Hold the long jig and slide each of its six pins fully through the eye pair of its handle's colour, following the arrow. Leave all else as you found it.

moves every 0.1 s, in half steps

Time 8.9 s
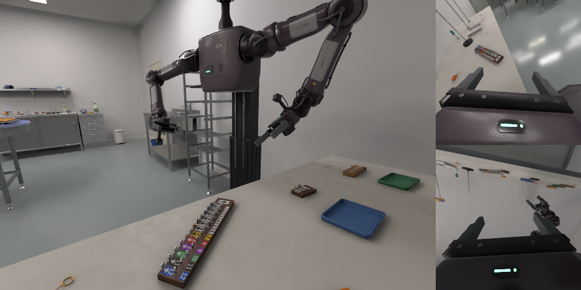C512 R448532477556507418579525556110e403465584 L539534420426550455475542587110e601433423

R502498502500500500460 L502498502500500500465
R502496500506500493460 L498498498500498500500
R503492495512500482460 L495496493502496500500
R505484487521498466500 L489490485506494501500
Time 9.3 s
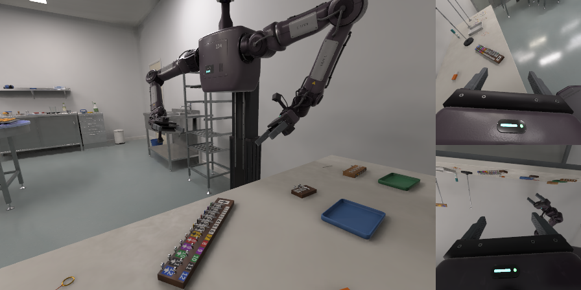C512 R448530476557507418581513558094e403465584 L538534419427550454473541587083e601432424

R506478481533498449460 L484488476508490500500
R509474477543496439460 L482486468510486500500
R509470473550496433460 L479484463510484500500
R510466471555496430474 L479482463510484500500
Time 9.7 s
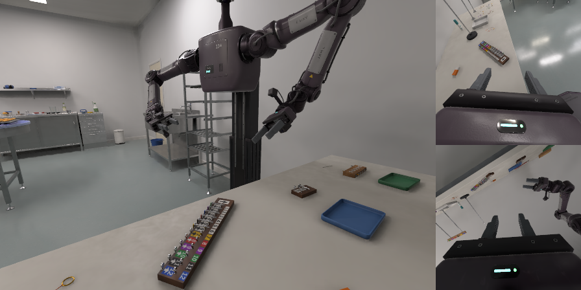C512 R450524469563506422571455554037e402466582 L534531411432554450464534587075e600426424

R510466471557496428500 L477482463510484500500
R510466471557496428500e494504480 L477482461510484500500
R510468471559496430500e492502478 L475482460510484500500
R510466471561496433500 L473484460510484500500
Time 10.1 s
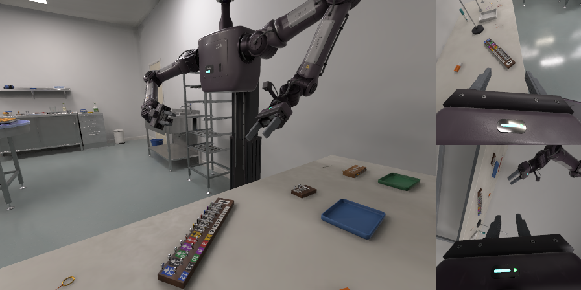C512 R452518463568505427537411528032e401466579 L529527403437557447454528584075e599419426

R512466470563494433500 L473482460510484502500
R512468470564494433500 L473482460510482502500
R510468471564496435500 L473482460510482502500
R510466471566496438500 L473482460510484502500
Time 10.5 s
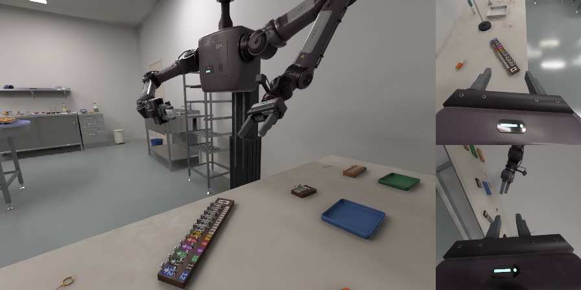C512 R455510455574504432482405474032e401469574 L522524392444561444442519579075e599416428

R512466470568494438500 L474482458508484502500
R512468470568494438500e495508464 L472482458508482502500
R512468470567494440500 L470482457508482502500
R513466468569494443500 L468482455508482502500
